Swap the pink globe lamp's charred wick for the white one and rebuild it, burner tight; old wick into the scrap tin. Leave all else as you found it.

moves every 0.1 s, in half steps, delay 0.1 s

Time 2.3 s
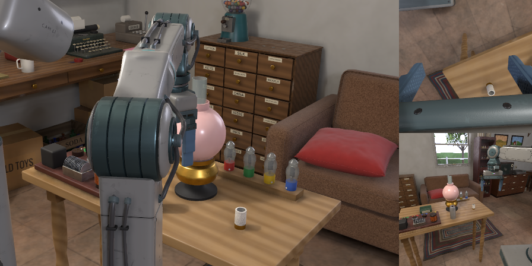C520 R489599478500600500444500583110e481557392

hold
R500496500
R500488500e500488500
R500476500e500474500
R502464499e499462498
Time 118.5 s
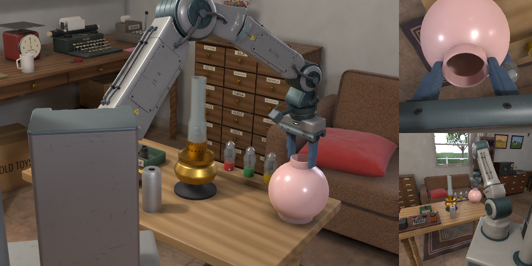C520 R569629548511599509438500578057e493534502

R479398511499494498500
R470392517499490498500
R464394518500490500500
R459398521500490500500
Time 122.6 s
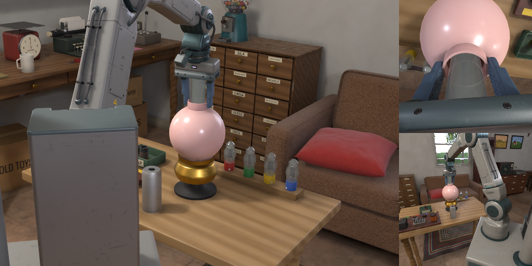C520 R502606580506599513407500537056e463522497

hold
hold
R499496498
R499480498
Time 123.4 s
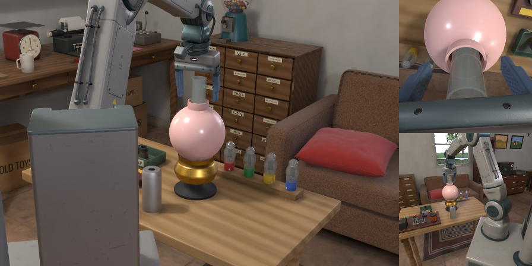C520 R502597579506599513407500537091e462520493

R492418479500500500509
R485426462
R478436447500500500518
R473448434
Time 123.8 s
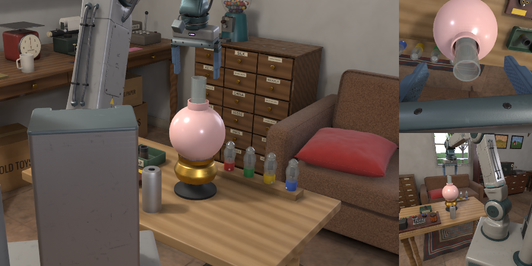C520 R499581573506599513407500537110e460517483

R473460434
R481478455
hold
hold
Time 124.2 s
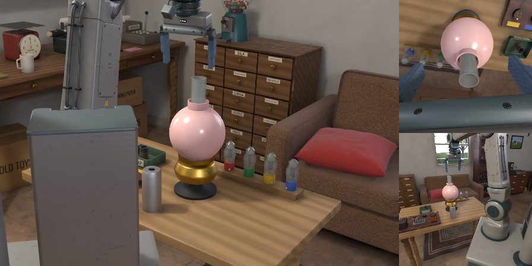C520 R495573561506599513407500537110e458514473

hold
hold
hold
R500500500
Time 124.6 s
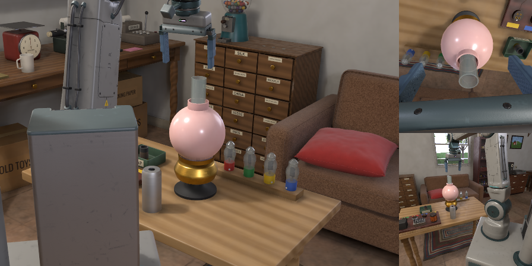C520 R495574562505599513407500537110e458514474

hold
hold
hold
hold
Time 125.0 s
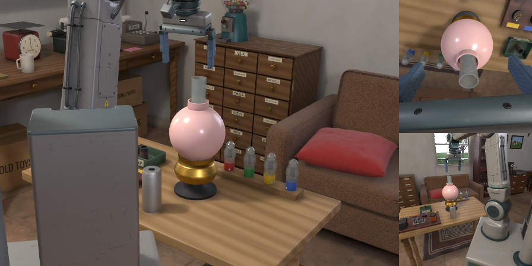C520 R495574562505599513407500537110e458514473

hold
hold
hold
hold
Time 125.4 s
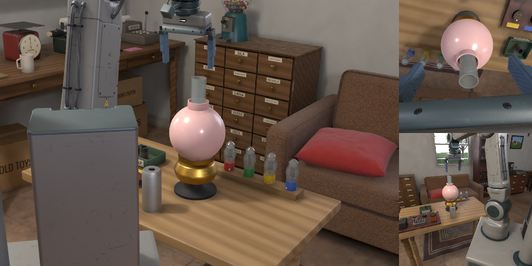C520 R495574562505599513407500537110e458514473

hold
hold
hold
hold
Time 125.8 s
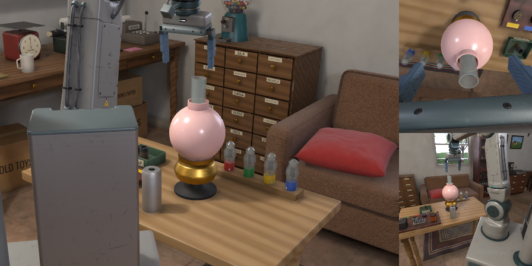C520 R495574562505599513407500537110e458514473

done
